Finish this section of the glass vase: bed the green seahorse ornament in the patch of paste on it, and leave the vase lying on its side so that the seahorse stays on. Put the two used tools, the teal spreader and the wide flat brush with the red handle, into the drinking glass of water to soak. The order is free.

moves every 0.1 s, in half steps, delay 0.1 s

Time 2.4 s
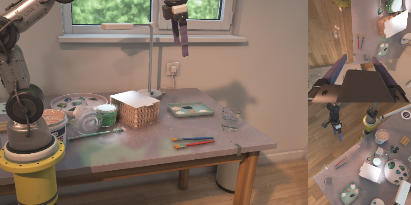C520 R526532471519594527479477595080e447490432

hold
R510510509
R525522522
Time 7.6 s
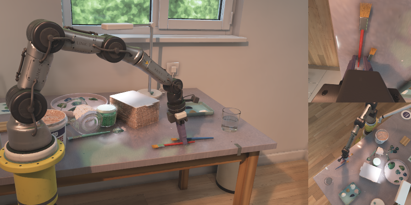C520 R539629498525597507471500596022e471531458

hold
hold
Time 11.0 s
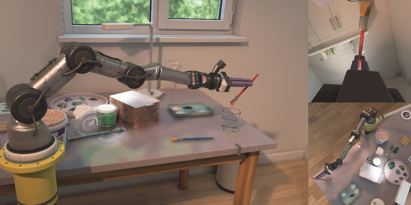C520 R607572523597505523482456588008e487555469

R500506500
hold
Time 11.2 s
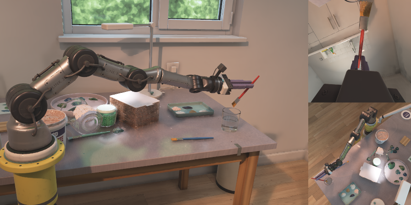C520 R608573524597503523481455587008e488557469

hold
R496524502e501510502
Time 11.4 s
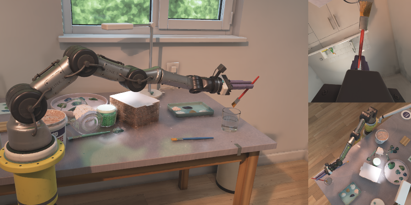C520 R608574524597503523481455587008e488557469

R494550505e501520506
R491568509e503528512
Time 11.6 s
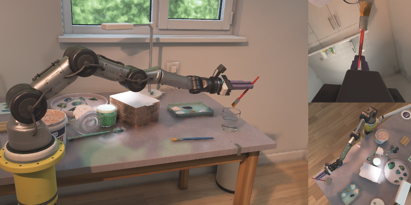C520 R607575524597503523481455587008e488557469

R490572511e506528513
R490572511e507526515
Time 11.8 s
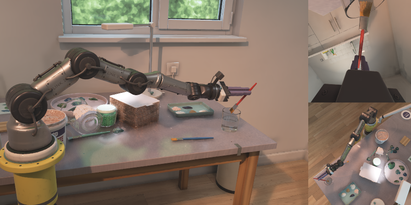C520 R607581524597503523481455587008e488560470

R491560509e506520513
R494540505e504512509
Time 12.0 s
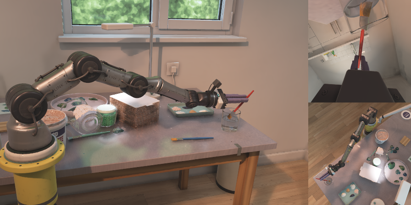C520 R605589526597503523481455587008e489563472

R495522504e502506505
R499510503e502502504
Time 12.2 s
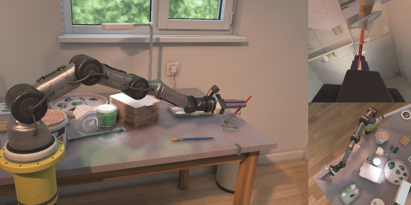C520 R605595526597503523481455587008e489565473

R500504500
hold
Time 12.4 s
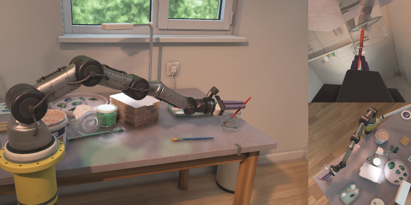C520 R604597527597503523481455587008e489565473

hold
R500500500500500500524
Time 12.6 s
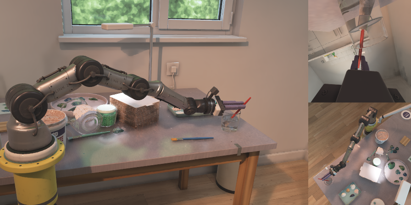C520 R604597527597503523481455587008e490565473

hold
hold
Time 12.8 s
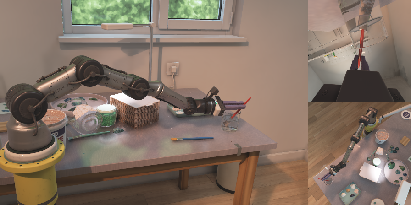C520 R604597527597503523481455587015e490565473

hold
hold
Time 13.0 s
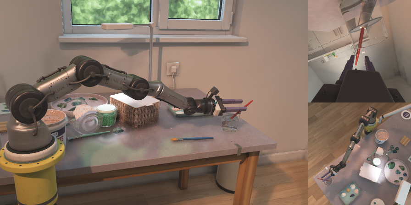C520 R604597527597503523481455587032e490565473

hold
R479492496
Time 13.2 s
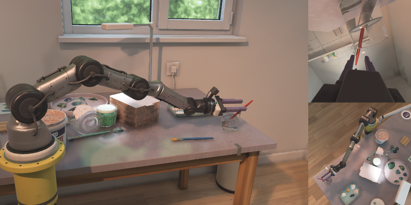C520 R604597527597503523481455587032e489565473

R457482491
R445478490505500506500
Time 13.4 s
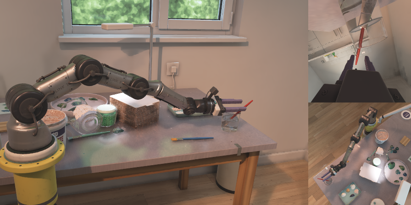C520 R604597527597503523481455587032e488563473

R441480487510502513500
R445480490515504519500
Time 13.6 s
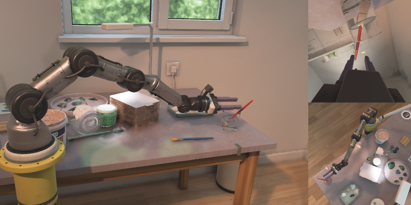C520 R596594525597504523482454587032e485556472

R448484492520506524500
R450488492521506528500
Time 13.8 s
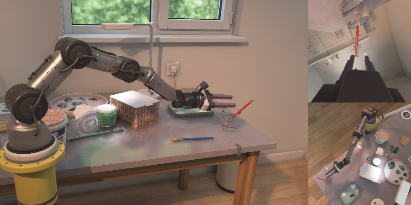C520 R590592524597510522486448584032e481548471

R449492494522508530500
R447494495521510528500
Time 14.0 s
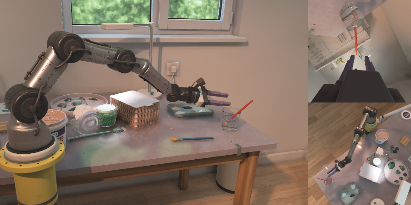C520 R584591523596518521494440580032e477540470

R447496495521510528500
R448498497521510528500
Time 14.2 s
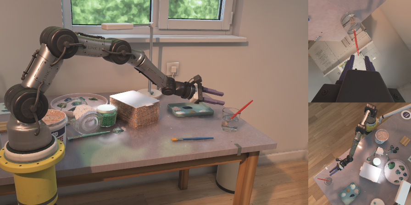C520 R578590522594527519503433575032e473533470

R448498497520512526500
R446500498520512526500
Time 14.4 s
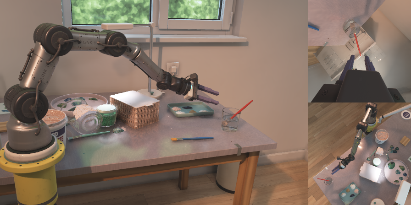C520 R573590522592535519513428568032e470527469

R446500498520514526503
R446502498519516527500
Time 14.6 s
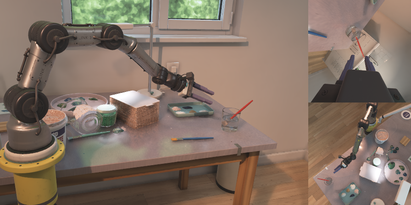C520 R568590522590541518521426563032e467522468

R445504499519516527500
R445504499518516525500
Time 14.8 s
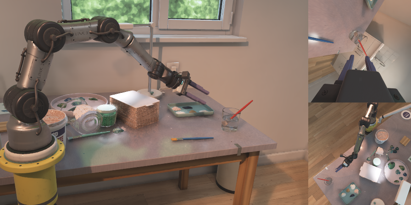C520 R560590521585550516535424554035e465517468

R446506498516518526500
R447506500516520526500
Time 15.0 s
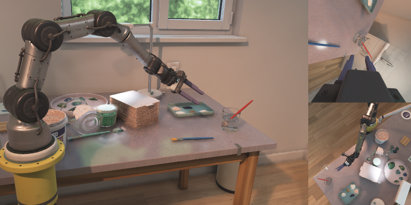C520 R554590521581557514546424546035e462513468

R445508499516520526500
R443508499516520526500
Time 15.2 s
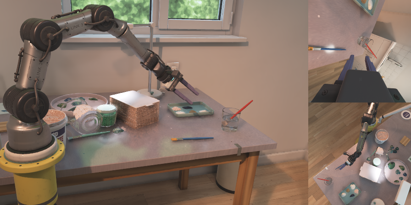C520 R548591521576564512556426538035e461509468

R445506499515522524500
R445508499513524525500
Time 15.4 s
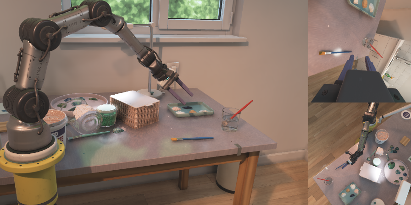C520 R542592521570571511566430528035e459506468

R443508499511524526500
R445510499511524524500
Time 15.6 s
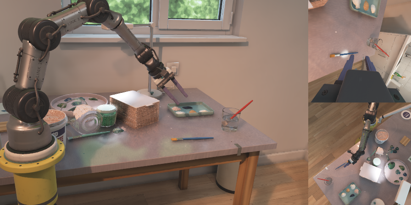C520 R535592520564576509574436518035e457504468

R449508499510522522500
R469504499507514515500
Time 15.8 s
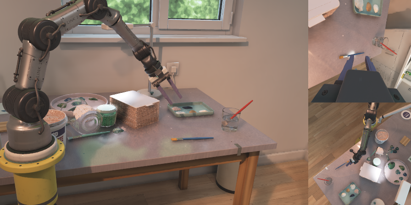C520 R529593520558582506581442508035e456502468

R491502500
hold
